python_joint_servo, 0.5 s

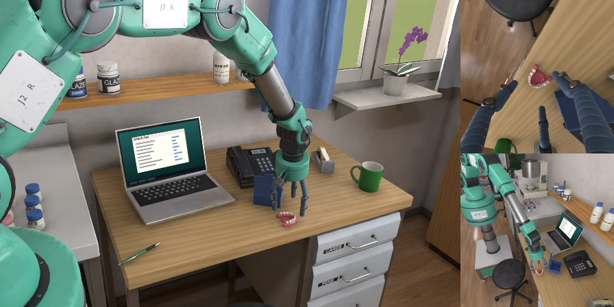R joints -25 45 41 53 6 31 -55, 837 391 67, 14 12 -98, -96 26 -11, 88. Torso joints 253. Camera 159 -534 799, 40 81 -44, 90 -43 3
arm.servo_j([-0.434, 0.786, 0.711, 0.924, 0.104, 0.540, -0.965])
arm.gripper.move(0.088)
torso.move(0.253)

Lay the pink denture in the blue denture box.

arm.servo_j([-0.450, 0.992, 0.584, 0.774, 0.006, 0.785, -0.908])
arm.gripper.move(0.083)
